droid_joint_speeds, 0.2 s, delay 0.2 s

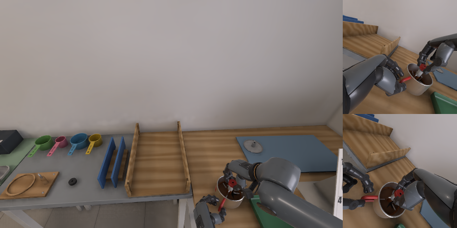R joints 12 66 -38 130 36 -56 35, 488 -185 90, 0 -1 -100, 89 45 0, 17, tips 17 29 123, 25 63 124, 6 63 125, -13 41 59. L joints 16 17 -81 97 -50 -72 161, 419 -133 46, 54 -67 -50, -78 -63 0, 18, tips 17 -29 123, 25 -64 125, 6 -64 124, -13 -40 66. Torso joints 718. Base. Camera 137 9 649, 81 8 -59, 10 -99 0

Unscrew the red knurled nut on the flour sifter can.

[0.41, 0.18, -0.14, -0.22, 1.26, 0.13, -1.48, 0.97, 0.000, 0.000, 0.000, 0.000, 0.000, 0.000, 0.000, 0.000, 0.000, 0.000, 0.004, -0.007, 0.00, 0.00, 0.00, 0.00, 0.00, 0.00, 0.00, 0.81, 0.000, 0.000, 0.000, 0.000, 0.000, 0.000, 0.000, 0.000, 0.000, 0.000, 0.000, 0.000, 0.000, 0.000, 0.000, 0.00]
